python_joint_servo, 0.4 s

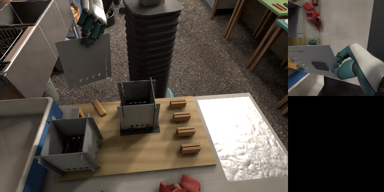R joints 29 37 122 14 -99 -26, 470 -421 426, 22 -67 -71, 95 30 2, 0, tips 15 39 123, 24 52 126, 7 52 125, -10 43 56, -22 41 51. Torso joints 457. Base. Camera 954 -403 710, -59 22 -78, 35 94 0
arm.servo_j([0.505, 0.638, 2.124, 0.241, -1.726, -0.454])
arm.gripper.move(0.000)
arm.move_thumb(0.015, 0.039, 0.123)
arm.move_index(0.024, 0.052, 0.126)
arm.move_middle(0.007, 0.052, 0.125)
arm.move_ring(-0.010, 0.043, 0.056)
arm.move_little(-0.022, 0.041, 0.051)
torso.move(0.457)
base.move(0.000, 0.000, 0.000)

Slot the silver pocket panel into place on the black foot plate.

arm.servo_j([0.474, 0.709, 2.141, 0.368, -1.665, -0.447])
arm.move_thumb(0.015, 0.056, 0.116)
arm.move_index(0.022, 0.042, 0.121)
arm.move_middle(0.006, 0.044, 0.121)
arm.move_little(-0.021, 0.041, 0.051)
